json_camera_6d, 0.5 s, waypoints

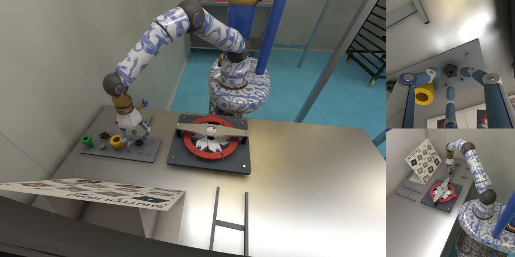R -235 35 734, 2 68 73, 48 64 -60, 45, tips 0 -30 146, 26 15 146, -27 15 147. Base. Camera 620, -1 -68 -73
{"arm": {"position": [-0.235, 0.035, 0.734], "rotation": [0.877, -0.366, 0.312, 0.480, 0.636, -0.604], "gripper": 0.045, "thumb": [0.000, -0.030, 0.146], "index": [0.026, 0.015, 0.146], "middle": [-0.027, 0.015, 0.147]}, "base": [0.000, 0.000, 0.000]}

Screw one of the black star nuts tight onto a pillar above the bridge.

{"arm": {"position": [-0.235, 0.059, 0.760], "rotation": [0.878, -0.361, 0.314, 0.478, 0.637, -0.605], "gripper": 0.046, "thumb": [0.000, -0.031, 0.146], "index": [0.027, 0.015, 0.146], "middle": [-0.027, 0.015, 0.146]}, "base": [0.000, 0.000, 0.000]}
